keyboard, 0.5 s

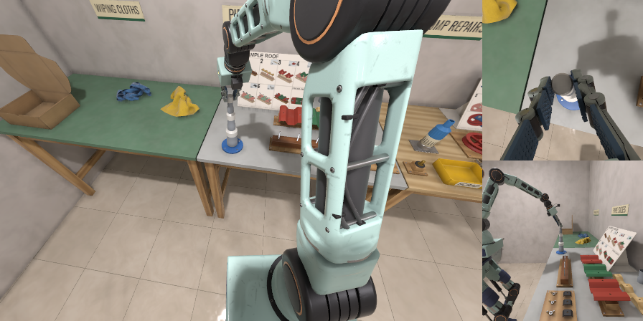R -43 404 647, -14 87 48, 96 0 28, 27. Base. Camera 691, 0 78 63, 100 0 0

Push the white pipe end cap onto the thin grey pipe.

> z29
